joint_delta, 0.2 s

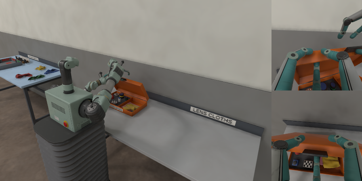R joints 115 -15 -120 46 -104 64 -16, 724 131 324, 71 8 -70, -25 -90 -36, 74, tips 0 -45 146, 39 22 147, -39 23 147. L joints 34 33 -17 95 -146 17 -61, 710 275 285, 93 -30 21, -37 -79 49, 27, tips 0 22 147, 18 -11 147, -18 -11 147. Torso joints 368. Base. Camera -557 -964 966, 72 54 -43, 60 -80 1

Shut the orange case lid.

R500500500500500500500499t500500500i500500500m500500501 L499500502503498503500506t500503500i503498500m497499500 B500500500
